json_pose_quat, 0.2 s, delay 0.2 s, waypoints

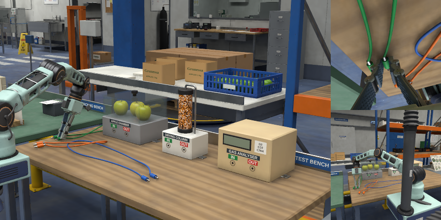R 526 306 24, -42 4 -91, -10 -99 0, 15. Base. Camera -740 -1525 651, 72 66 -22, 67 -74 0
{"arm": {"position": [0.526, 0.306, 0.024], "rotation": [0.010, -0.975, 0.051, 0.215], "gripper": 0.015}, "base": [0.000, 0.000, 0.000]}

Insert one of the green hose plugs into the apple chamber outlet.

{"arm": {"position": [0.526, 0.306, 0.030], "rotation": [0.008, -0.977, 0.052, 0.209], "gripper": 0.000}}
